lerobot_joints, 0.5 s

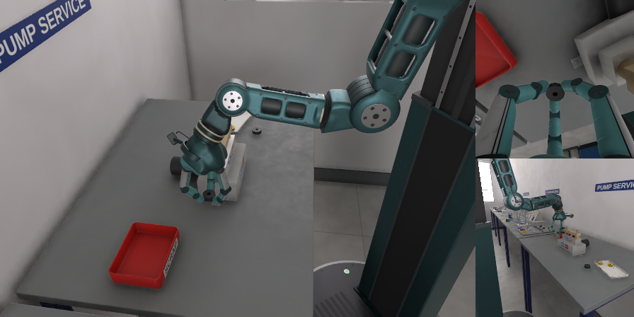R joints 30 7 94 18 -65 151, 442 -169 86, -1 0 -100, -100 5 1, 23, tips 0 -19 152, 17 10 152, -18 10 152. Torso joints 825. Base. Camera 643 434 687, -33 -71 -62, -90 44 -3
{"j1.pos": 29.6, "j2.pos": 6.6, "j3.pos": 93.8, "j4.pos": 18.5, "j5.pos": -65.2, "j6.pos": 151.1, "grip.pos": 16, "thumb_x.pos": 0.0, "thumb_y.pos": -19.1, "thumb_z.pos": 151.6, "index_x.pos": 17.4, "index_y.pos": 10.0, "index_z.pos": 151.7, "middle_x.pos": -17.7, "middle_y.pos": 10.2, "middle_z.pos": 151.9, "t1.pos": 825.1, "forward.pos": 0.0, "left.pos": 0.0, "turn_left.pos": 0.0}

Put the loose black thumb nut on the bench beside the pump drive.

{"j1.pos": 26.7, "j2.pos": 7.3, "j3.pos": 77.6, "j4.pos": 18.7, "j5.pos": -48.4, "j6.pos": 150.3, "grip.pos": 6, "thumb_x.pos": 0.0, "thumb_y.pos": -9.0, "thumb_z.pos": 146.9, "index_x.pos": 2.4, "index_y.pos": 1.0, "index_z.pos": 143.7, "middle_x.pos": -3.4, "middle_y.pos": 1.8, "middle_z.pos": 144.5, "t1.pos": 825.1, "forward.pos": -0.2, "left.pos": 0.0, "turn_left.pos": 0.0}
